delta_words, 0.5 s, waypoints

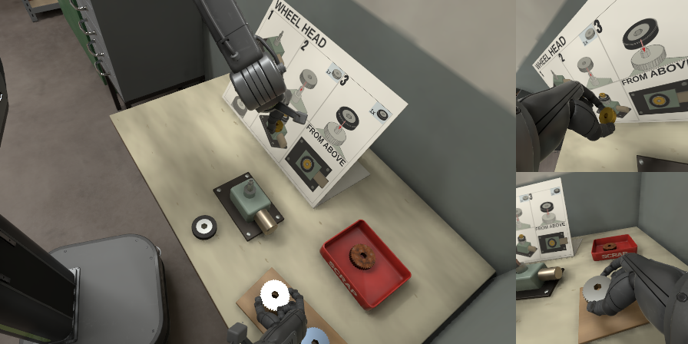R 86 609 146, -19 64 74, 97 0 25, 31, tips 11 10 105, 14 70 105, 5 37 56, -8 34 51, -18 34 45. L 83 505 476, 0 100 0, -42 0 -91, 14, tips 14 -20 104, 13 -57 105, 6 -37 53, -8 -36 47, -18 -35 43. Base. Camera 1458, 7 82 57, 100 -9 0

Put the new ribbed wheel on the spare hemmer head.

R left 22 up 75 away 91 cw 4 close 15t505531492i503469492m500501497r500500497l500501498 L right 0 close 14t501484495i502516495r500501500l500500500 B500500500
